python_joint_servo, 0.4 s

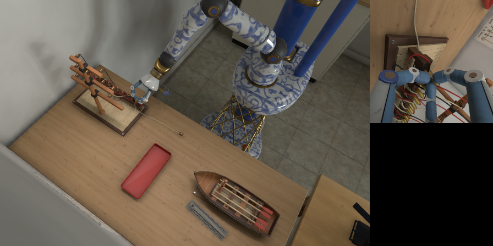R joints 66 52 8 104 113 34 -156, 486 -436 84, 78 -18 -60, 59 -12 80, 6, tips 0 -11 132, 10 5 132, -10 5 132. Torso joints 592. Base. Camera 964 77 1152, -42 -21 -88, -54 84 6
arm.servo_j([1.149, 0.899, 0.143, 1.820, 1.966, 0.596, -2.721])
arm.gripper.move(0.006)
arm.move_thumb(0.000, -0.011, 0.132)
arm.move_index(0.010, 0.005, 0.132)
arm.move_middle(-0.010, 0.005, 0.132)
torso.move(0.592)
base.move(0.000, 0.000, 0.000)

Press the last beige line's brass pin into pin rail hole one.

arm.gripper.move(0.011)
arm.move_thumb(0.000, -0.014, 0.132)
arm.move_index(0.013, 0.007, 0.132)
arm.move_middle(-0.011, 0.006, 0.132)
